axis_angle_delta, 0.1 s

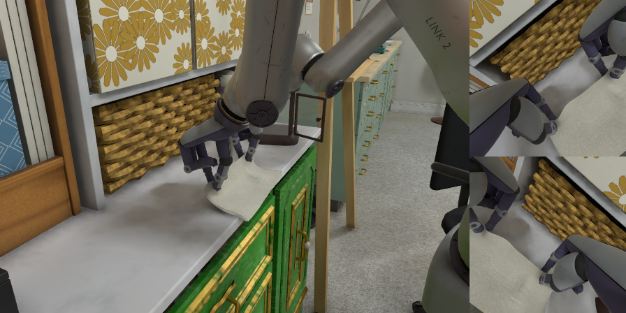R 546 227 829, -1 -1 -100, 80 60 -1, 0, tips 17 42 138, 23 56 138, 5 33 84, -11 28 72. L 464 367 830, 3 -3 -100, -90 -43 -1, 0, tips 17 -34 136, 22 -50 136, 5 -32 82, -11 -29 72. Camera -113 682 1135, 78 -51 -36, -55 -84 -1

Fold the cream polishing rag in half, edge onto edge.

right position: 2.6 1.6 -1.5; rotation: 0.54 -0.84 0.01 2.0; thumb: 0.0 1.1 -0.3; index: -0.1 -0.8 -0.3; middle: 0.0 0.0 -0.2; ring: 0.0 0.0 0.0
left position: 2.5 1.5 -1.6; rotation: 0.87 -0.24 0.43 2.9; gripper: 0.0; thumb: 0.0 -0.5 -0.1; index: -0.1 0.5 -0.2; middle: 0.0 0.0 0.0; ring: 0.0 0.0 0.0
